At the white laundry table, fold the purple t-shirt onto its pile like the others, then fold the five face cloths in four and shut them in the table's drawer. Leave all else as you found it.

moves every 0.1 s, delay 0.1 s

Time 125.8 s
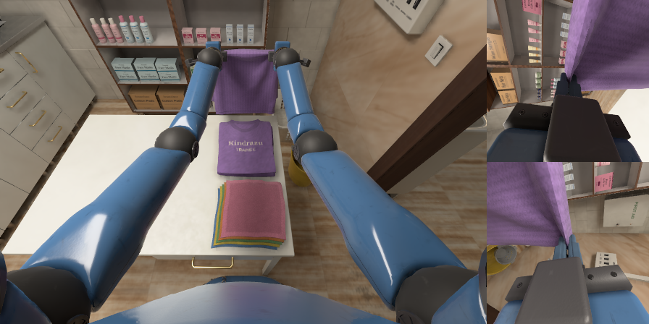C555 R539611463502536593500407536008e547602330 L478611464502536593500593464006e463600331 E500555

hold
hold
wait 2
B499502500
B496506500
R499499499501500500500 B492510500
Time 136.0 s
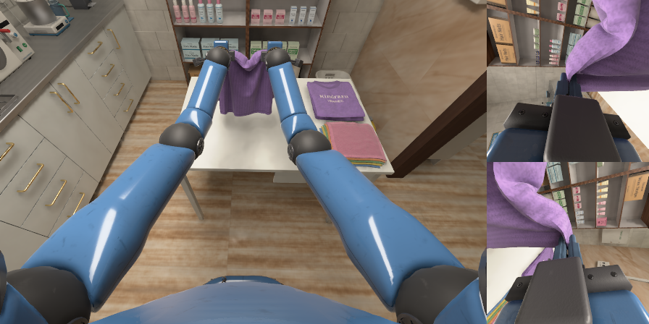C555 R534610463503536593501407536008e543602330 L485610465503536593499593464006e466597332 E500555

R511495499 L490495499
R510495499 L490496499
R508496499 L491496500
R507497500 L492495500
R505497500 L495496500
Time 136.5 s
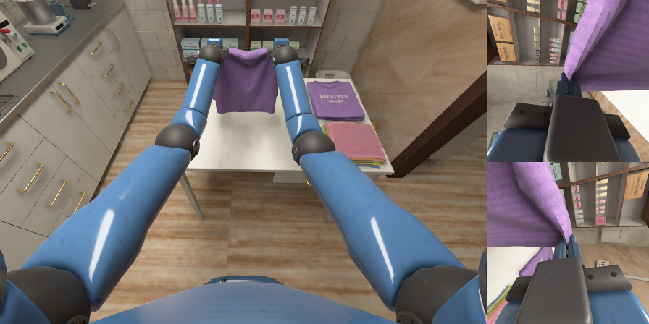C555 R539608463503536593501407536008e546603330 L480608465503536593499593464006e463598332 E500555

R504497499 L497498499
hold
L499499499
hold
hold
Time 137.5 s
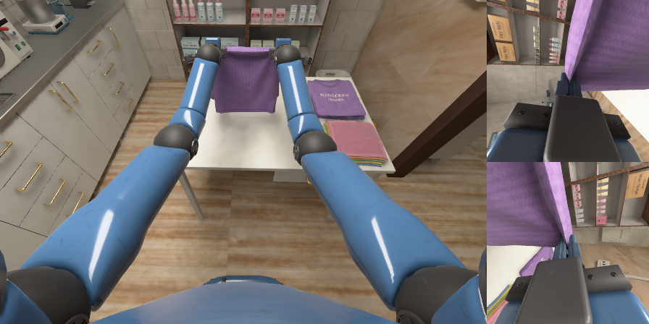C555 R540609463503536593501407536008e546603330 L479608465503536593499593464006e463599332 E500555

R500522500e500520500 L500523500e500520500
R500519499e500519500 L500519500e500520500
R500513499e500518501 L500513499e500519500
R500506499e500512501 L500505499e500513501
L500499499
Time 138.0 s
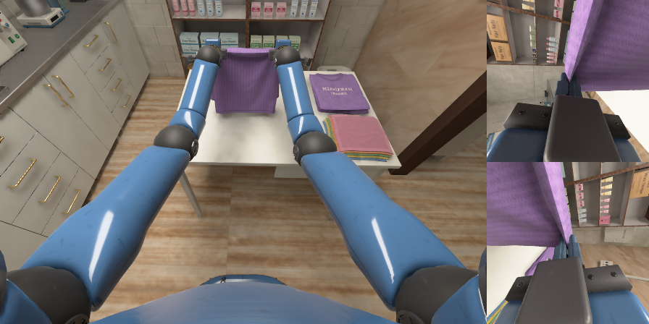C555 R540608463503536593501407536008e546603330 L479608465503536593499593464006e463598332 E500555

hold
hold
hold
hold
hold
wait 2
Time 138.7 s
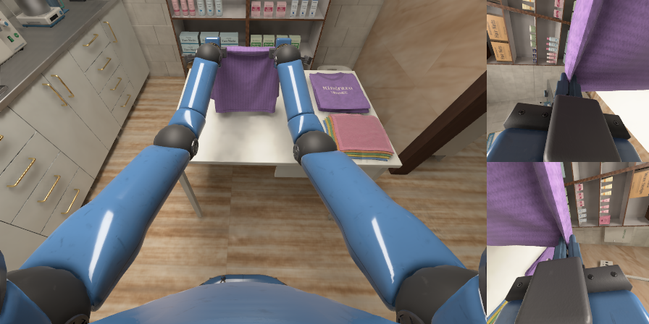C555 R540608463503536593501407536008e546603330 L479608465503536593499593464006e463598332 E500555

hold
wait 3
R500500498 L500501498
R500502497500500500500 L500502497500501501500
R500504496499500500500 L500504496499501501500
R500506494 L500506494499500500500
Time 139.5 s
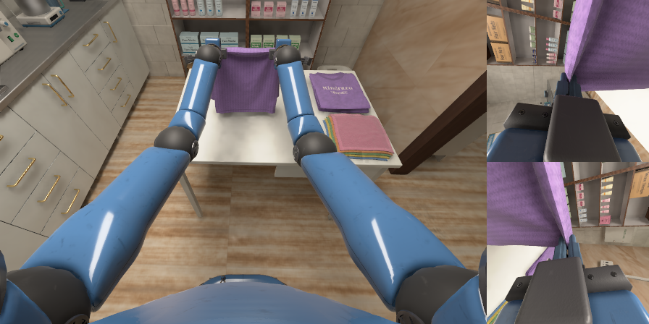C555 R540609462503537593501407537008e546604329 L479609464504536593498593464006e463600331 E500555

R500508493499500500500 L500509493499500500500
R500510492499500500500 L500510492499500500500
R500510491499500500500 L500511491498500500500
R499512490498500500500 L500512490
R499512489 L500512489499500500500
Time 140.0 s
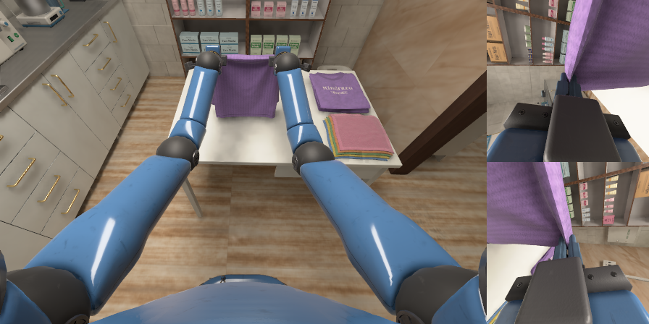C555 R540615457503539592501408539008e546610326 L479615460504539592498592461006e462607328 E500555

R500512489499501500500 L500512489499500500500
R500512489499501500500 L500512489498500500500
R500513487498500500500 L500514487
R500515485 L500515485499500500500
R500516484499500501500 L500517483499500501500
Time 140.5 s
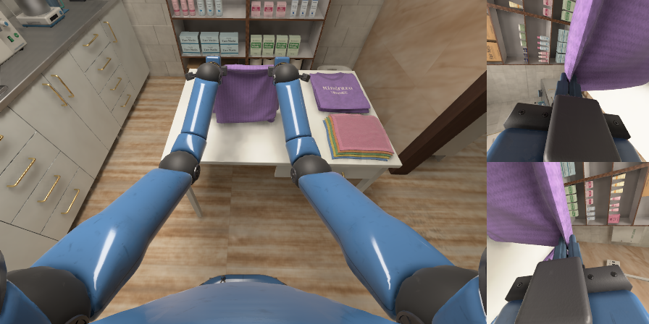C555 R539623451504542591501409542008e547619321 L479623453504542591499591458006e462616323 E500555

R500518482499500501500 L500517482499500501500
R500519480499500500500 L499519480498500500500
R500520478499500500500 L499519479
R500520478498500500500 L500520478499500500500
R499521477 L500521477499500500500
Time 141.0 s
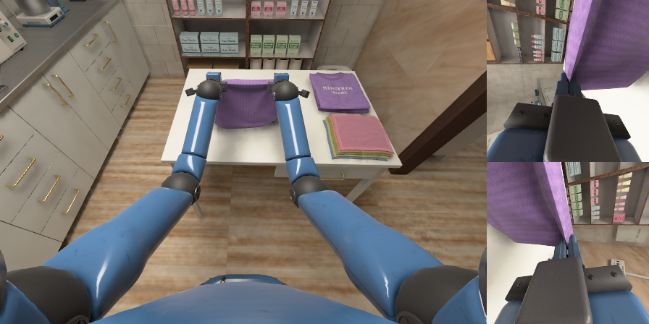C555 R539634440503545589501410545008e547630311 L478634442503544590498590456006e461628314 E500555

R499521477499500500500 L499521477499500500500
R500522477 L499522477499500500500
R500521477499500500500 L499522477499500500500
R499522476 L499521477
R499521477499501501500 L500521477499500500500
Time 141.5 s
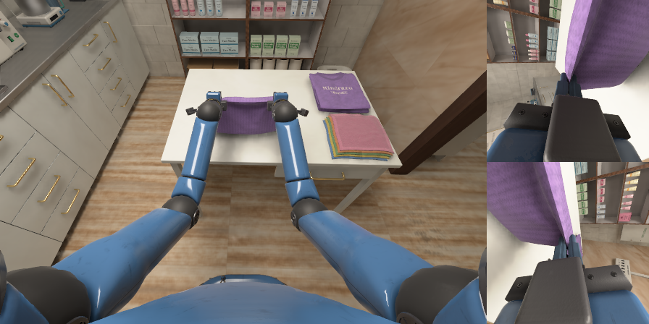C555 R539646427503546589501411546008e548641299 L478646429504546589498589454006e459639302 E500555

R500521478 L500520478
R500520479 L499520479
R500520479 L500520479
R500519480 L500520479
R500520480501500500500 L500520480
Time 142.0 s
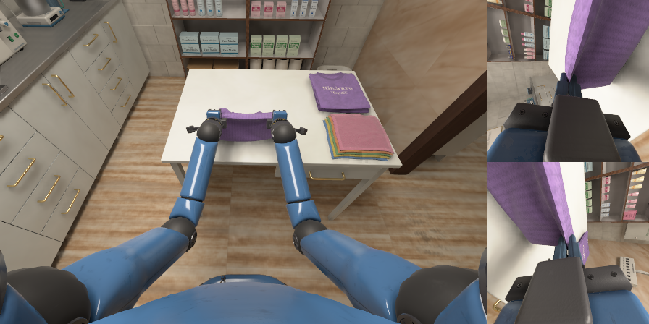C555 R538657415503547588502412547008e549648287 L477657417504547588498588453006e457647289 E500555

R499521479 L500520480501500500500
R499521479501500500500 L499521479
R499521479501500500500 L499521479502500501500
R500521479502500500500 L499521479
R500521479502500500500 L500521479502500500500
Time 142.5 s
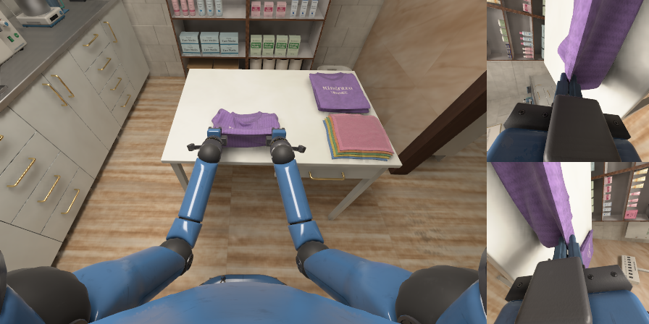C555 R538669404503544589502410544008e550654273 L477669406503545589498589455006e455653277 E500555

R500521480502500500500 L500520480502500500500
R500520480502500500500 L500520480502500500500
R500519481502500500500 L500519481503500500500
R499518481503500500500 L499518481
R499516482 L499517482502500500500
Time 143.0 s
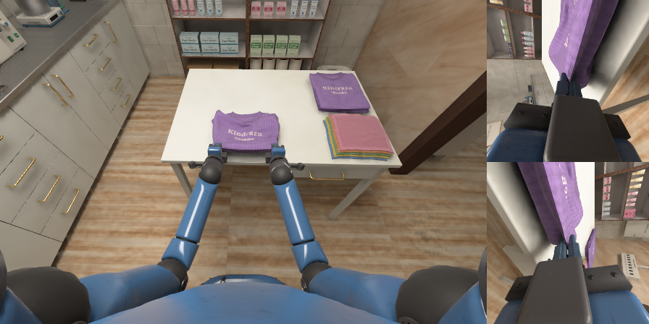C555 R538680393504541591501409541008e552657261 L476680395503541591498591459006e452656265 E500555

R500514483502500501500 L500515483503500500500
R500512484503500501500 L500513484
R500512485503500500500 L500511485502500500500
R500510486502500500500 L500509485503500500500
R499508486502500500500 L500508486503500500500
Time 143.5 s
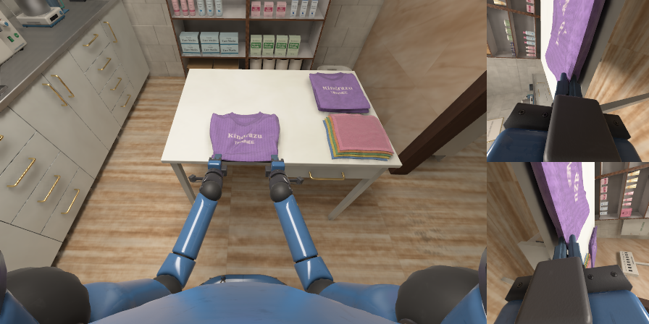C555 R537687384503537593501407537008e554658252 L476687386503537593498593464006e450657256 E500555

R499508485503500500500 L499508486502500500500
R500507486504500500500 L499508486503500500500
R500506487503500500500 L500506487503500500500
R500505489503500500500 L500505489503500500500
R500504492 L500504492
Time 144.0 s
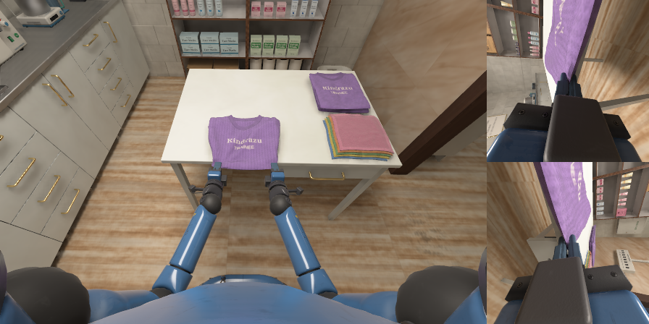C555 R537690377503532595501405532008e556658246 L476690380503532595498595468006e448658250 E500555

R500503496501500500500 L500503495
R500501498
L500500499
hold
hold
hold
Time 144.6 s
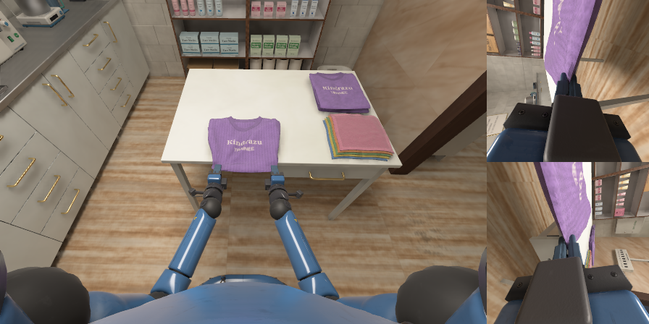C555 R537691376503531595501405531008e556658244 L476691378503531595499595469006e448658248 E500555

hold
hold
L500500500501500500507
L500499500
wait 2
L499500500500500500524
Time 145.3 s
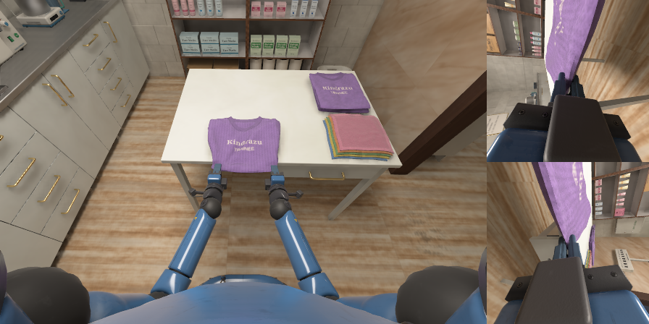C555 R537691376503531595501405531008e556658245 L476691378503531595499595470013e448658248 E500555

L499499500
L500498500500500500523
hold
hold
L500498500
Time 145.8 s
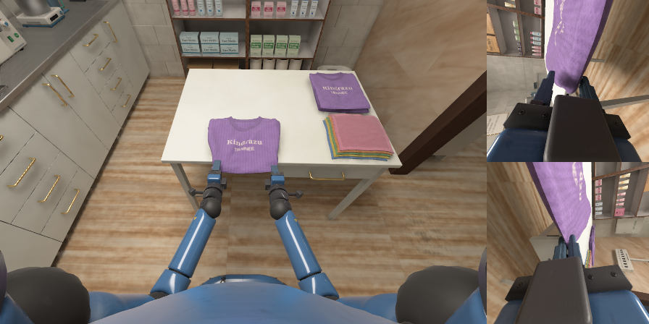C555 R537691376503531595501405531008e556658245 L476691378503531595499595469050e448658248 E500555

hold
L501499499
hold
L503499500
L505499501
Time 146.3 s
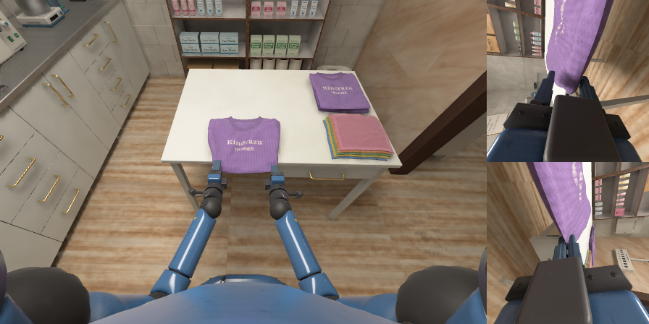C555 R537691376503531595501405531008e556658245 L476690378503531595499595469050e448658248 E500555

L508499501
L511500500
L512500500
L513499501500501500503
L512499502
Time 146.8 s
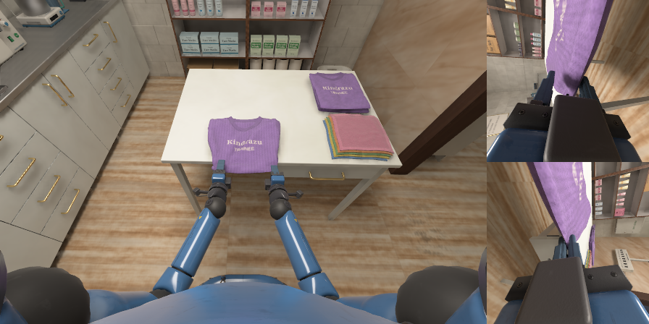C555 R537691376503531595501405531008e556658244 L482690378503531595499595469050e449658250 E500555

L511499502500500500500
L509500501
L507500502500500500503
L504500505
L502500507
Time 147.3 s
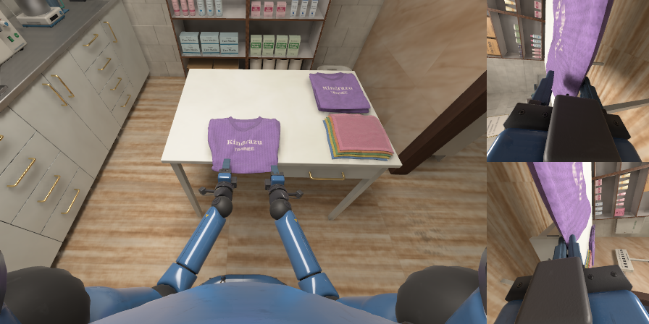C555 R537691376503531595501405531008e556658245 L487690379504530595498595470053e450658253 E500555

L501499509
L501500510
L501500510
L501499507
hold
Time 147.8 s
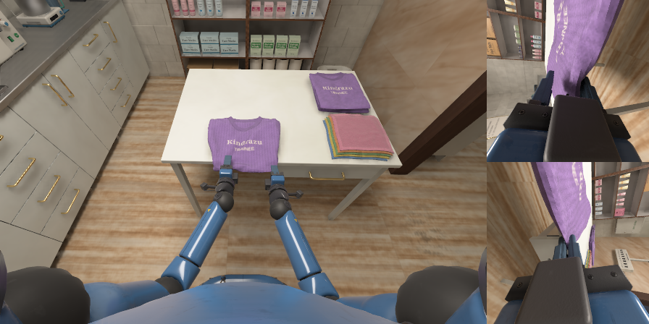C555 R537691376503531595501405531008e556658244 L487690385504530595499595470053e452657258 E500555

hold
L500500500500500500491
hold
L500500501
hold
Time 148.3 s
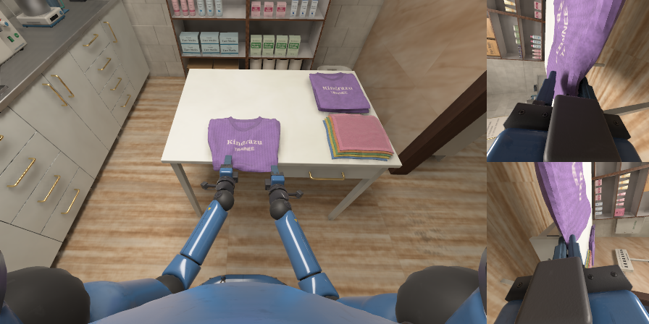C555 R537691376503531595501405531008e556658245 L487690385504531595498595469044e452657258 E500555

L500500500500500500482
L500500500
L500501500500500500479
hold
L500501500500500500493
